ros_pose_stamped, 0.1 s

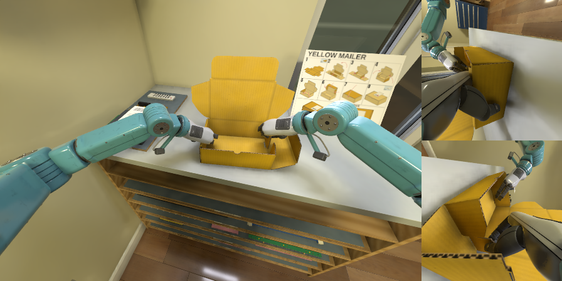R 638 -76 938, 59 -1 -81, 2 100 0, 0, tips 14 41 123, 17 52 124, 5 55 125. L 596 151 912, 69 7 -72, -4 100 6, 4, tips 15 -37 123, 21 -56 124, 4 -55 123. Base. Head 14 43. Camera 169 21 1315, 71 18 -68, 25 -97 0
right_pose: {position: {x: 0.6379, y: -0.0758, z: 0.9383}, orientation: {x: 0.009, y: 0.951, z: -0.001, w: 0.310}}
right_gripper: {position: 0.0000}
right_thumb: {thumb_x: 0.0136, thumb_y: 0.0408, thumb_z: 0.1235}
right_index: {index_x: 0.0169, index_y: 0.0524, index_z: 0.1244}
right_middle: {middle_x: 0.0049, middle_y: 0.0548, middle_z: 0.1248}
left_pose: {position: {x: 0.5961, y: 0.1506, z: 0.9124}, orientation: {x: -0.008, y: 0.927, z: 0.035, w: 0.374}}
left_gripper: {position: 0.0035}
left_thumb: {thumb_x: 0.0148, thumb_y: -0.0373, thumb_z: 0.1227}
left_index: {index_x: 0.0208, index_y: -0.0563, index_z: 0.1241}
left_middle: {middle_x: 0.0041, middle_y: -0.0554, middle_z: 0.1229}
base: {forward: 0.0000, left: 0.0000, turn_left: 0.000}
head: {pan: 0.251, tilt: 0.748}

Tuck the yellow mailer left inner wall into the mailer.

right_pose: {position: {x: 0.6358, y: -0.0760, z: 0.9340}, orientation: {x: 0.010, y: 0.951, z: -0.001, w: 0.310}}
right_thumb: {thumb_x: 0.0183, thumb_y: 0.0661, thumb_z: 0.1115}
right_index: {index_x: 0.0201, index_y: 0.0362, index_z: 0.1172}
right_middle: {middle_x: 0.0050, middle_y: 0.0452, middle_z: 0.1208}
left_pose: {position: {x: 0.5952, y: 0.1504, z: 0.9065}, orientation: {x: -0.006, y: 0.927, z: 0.036, w: 0.372}}
left_gripper: {position: 0.0004}
left_thumb: {thumb_x: 0.0194, thumb_y: -0.0594, thumb_z: 0.1136}
left_index: {index_x: 0.0198, index_y: -0.0432, index_z: 0.1183}
left_middle: {middle_x: 0.0040, middle_y: -0.0510, middle_z: 0.1212}
base: {forward: 0.0000, left: -0.0001, turn_left: 0.000}
